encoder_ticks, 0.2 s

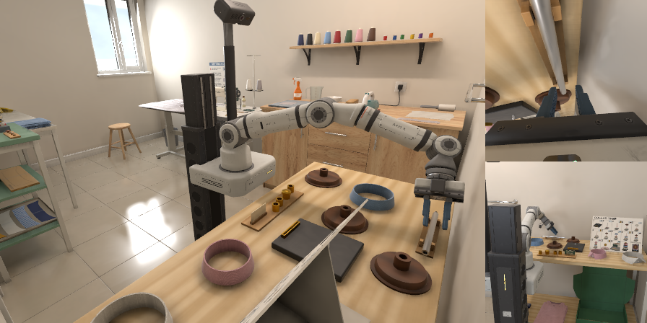R joints -4 67 41 -43 73 -66, 825 -99 65, 9 -65 -75, 98 -5 16, 32. Torso joints 404. Base. Camera 774 -897 500, -56 74 -36, 80 59 -3
2008,2811,2519,1557,2883,1294,32,404,0,0,2048

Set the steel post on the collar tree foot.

2008,2810,2538,1553,2869,1307,32,404,0,0,2048
